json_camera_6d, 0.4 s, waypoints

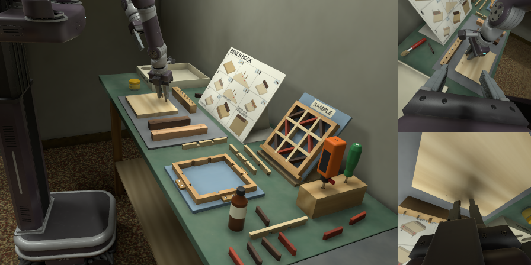R -162 -168 1584, 4 76 64, -93 -21 31, 24. L -231 -397 1609, 41 91 -9, -72 27 -64, 75. Base. Camera 637, 6 -89 -45
{"right": {"position": [-0.162, -0.168, 1.584], "rotation": [-0.370, 0.611, -0.700, -0.928, -0.207, 0.309], "gripper": 0.024}, "left": {"position": [-0.231, -0.397, 1.609], "rotation": [0.555, -0.325, -0.765, -0.721, 0.269, -0.638], "gripper": 0.075}, "base": [0.000, 0.000, 0.000]}

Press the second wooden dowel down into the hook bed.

{"right": {"position": [-0.153, -0.167, 1.550], "rotation": [-0.471, 0.607, -0.640, -0.879, -0.260, 0.401], "gripper": 0.062}, "left": {"position": [-0.230, -0.397, 1.611], "rotation": [0.556, -0.325, -0.765, -0.721, 0.268, -0.639], "gripper": 0.075}, "base": [0.000, 0.000, 0.000]}
